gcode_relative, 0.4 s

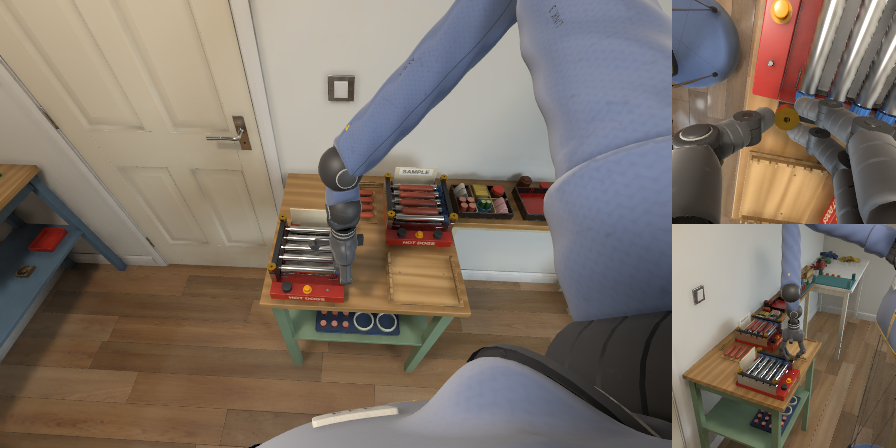R 541 -192 118, 0 -1 -100, 98 -22 0, 16, tips 0 -21 176, 15 20 178, -15 15 179. Base. Head -19 51. Camera 130 -29 872, 59 -20 -78, -33 -94 0

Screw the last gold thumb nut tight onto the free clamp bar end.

G91 G1 X0.3 Y-0.6 Z0.2 A-0.1 B-0.7 C-32.6 S0.0
M100 (thumb) 0.0 4.0 -1.8
M100 (index) 0.0 -2.3 -1.0
M100 (middle) 0.0 -2.2 -1.3
